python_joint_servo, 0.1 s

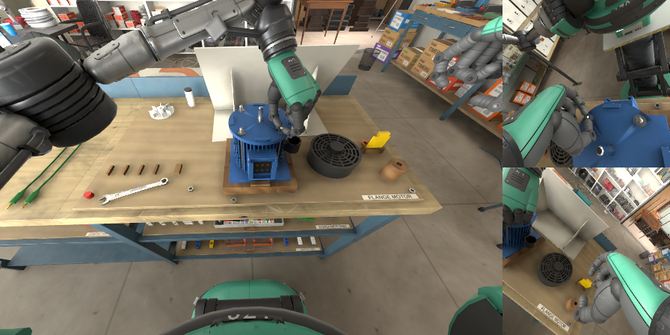R joints 124 95 -77 128 97 -88 25, 383 -328 276, 1 0 -100, 99 17 1, 24, tips 16 20 106, 17 74 107, 7 43 74, -10 40 66, -21 39 60. L joints 102 7 -79 68 127 -97 -81, 427 -84 180, 0 -1 -100, 85 52 -1, 2, tips 19 -34 107, 19 -57 108, 6 -45 63, -10 -42 56, -22 -42 51. Torso joints 227. Base. Head -2 43. Camera 144 -3 412, 63 -2 -78, -3 -100 0
right.servo_j([2.163, 1.660, -1.345, 2.235, 1.688, -1.528, 0.439])
right.gripper.move(0.024)
right.move_thumb(0.016, 0.020, 0.106)
right.move_index(0.017, 0.074, 0.107)
right.move_middle(0.007, 0.043, 0.074)
right.move_ring(-0.010, 0.040, 0.066)
right.move_little(-0.021, 0.039, 0.060)
left.servo_j([1.779, 0.125, -1.384, 1.190, 2.217, -1.695, -1.413])
left.gripper.move(0.002)
left.move_thumb(0.019, -0.034, 0.107)
left.move_index(0.019, -0.057, 0.108)
left.move_middle(0.006, -0.045, 0.063)
left.move_ring(-0.010, -0.042, 0.056)
left.move_little(-0.022, -0.042, 0.051)
torso.move(0.227)
base.move(0.000, 0.000, 0.000)
head.move(-0.034, 0.749)

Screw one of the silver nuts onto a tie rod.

right.servo_j([2.163, 1.661, -1.345, 2.235, 1.689, -1.527, 0.438])
right.move_index(0.016, 0.074, 0.108)
right.move_little(-0.021, 0.039, 0.059)
left.servo_j([1.783, 0.116, -1.386, 1.180, 2.218, -1.704, -1.410])
left.gripper.move(0.004)
left.move_thumb(0.018, -0.032, 0.107)
left.move_index(0.019, -0.058, 0.108)
left.move_middle(0.006, -0.045, 0.064)
left.move_ring(-0.010, -0.041, 0.057)
left.move_little(-0.022, -0.040, 0.052)
